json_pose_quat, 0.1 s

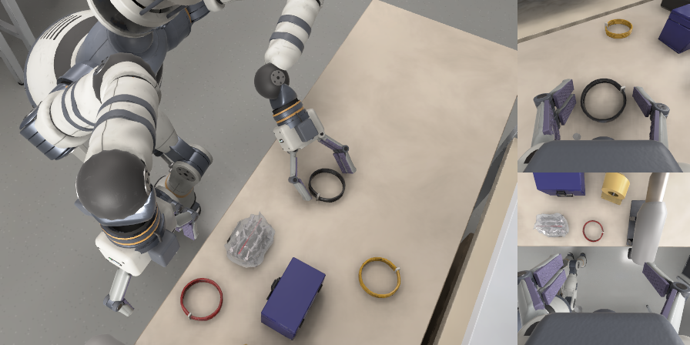R 436 -369 983, 0 0 -100, 0 -100 0, 120. L 549 -4 783, 75 -31 -58, -42 -90 -7, 94. Camera 671 -500 1616, -26 46 -85, 86 50 1
{"right": {"position": [0.436, -0.369, 0.983], "rotation": [0.000, 1.000, 0.000, 0.001], "gripper": 0.120}, "left": {"position": [0.549, -0.004, 0.783], "rotation": [0.068, 0.865, -0.210, 0.451], "gripper": 0.094}}

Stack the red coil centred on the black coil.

{"right": {"position": [0.438, -0.365, 0.968], "rotation": [-0.002, 1.000, 0.004, 0.005], "gripper": 0.094}, "left": {"position": [0.543, 0.000, 0.796], "rotation": [0.067, 0.865, -0.210, 0.450]}}
